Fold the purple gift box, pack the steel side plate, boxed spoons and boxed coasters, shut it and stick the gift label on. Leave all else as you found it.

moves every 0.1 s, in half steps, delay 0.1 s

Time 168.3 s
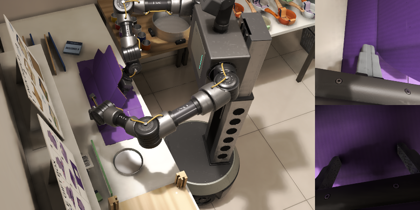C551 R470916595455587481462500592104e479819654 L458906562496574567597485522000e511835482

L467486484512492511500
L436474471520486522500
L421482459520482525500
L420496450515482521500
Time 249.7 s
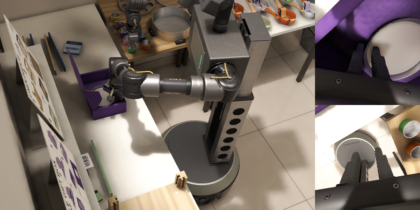C551 R492874640500600501487499599028e495781696 L470916583489599507414487549016e496816528

hold
L502500499
hold
hold
L500474500
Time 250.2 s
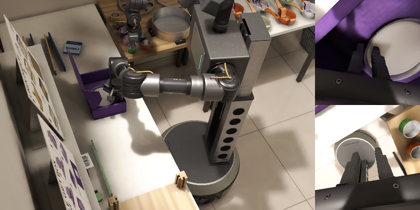C551 R492874640500600501487499599028e495781696 L470916583490599506414488549016e496816529

L500446500
L500416500
L505402497500502500500
L510392486499510498500
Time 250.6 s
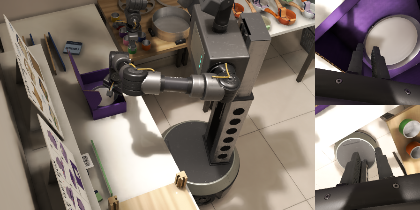C551 R492874640500600501487499599028e495781696 L470904583489599506414488549016e497810527

L520392472496520498500e520408469
L532396454493532497500e526410453
L544406436493540497500e532418437
L557430420495546496500e537434419
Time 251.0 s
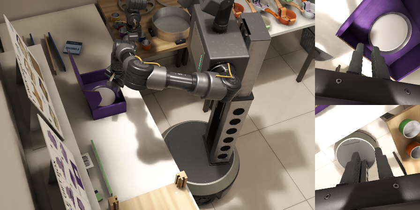C551 R492874640501600501487499599028e495781696 L474883576491599505423490563016e500793521

L564456405494548495500
L571478395494550495500
L575492390494548495500
L577502389494548495500
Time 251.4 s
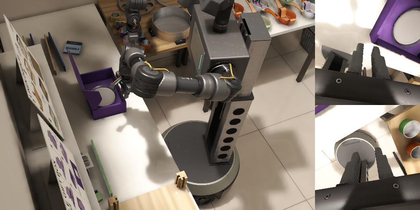C551 R492874640500600501487499599028e495781696 L487874557495600504448494585016e508782503

L577502386494548495500
L579502388494548495500e561492402
L573502394495546493500e564494413
L550502432497530495500e544498443
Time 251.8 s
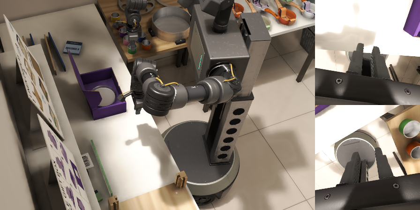C551 R492874640501600501487499599028e495781696 L502874535498600501478498597016e519781483

L521500471498514497500
hold
hold
hold
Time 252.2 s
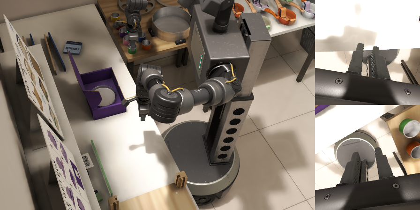C551 R492874640500600501487499599028e495781696 L507874529500600500488500599016e524781475

hold
hold
L502502499
hold
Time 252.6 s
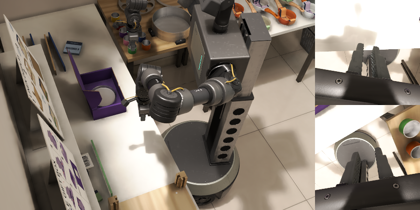C551 R492874640500600501487499599028e495781696 L507874529500600500487500599016e524781476

hold
hold
hold
B500500502
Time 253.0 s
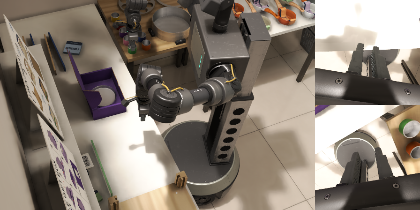C551 R492874640500600501487499599028e495781696 L507875529500600500487500599016e524781475

B501500509
B502500519
B503500529
L502500496 B503500539
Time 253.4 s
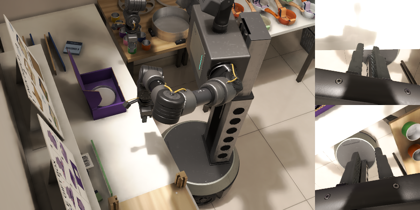C551 R490874636500600501484499599028e492781693 L509875526500600500484500599016e527781474

R499498496 B504500548
R501498497500498500500 B505500556
L502500499500498500500 B506500563
B506500569
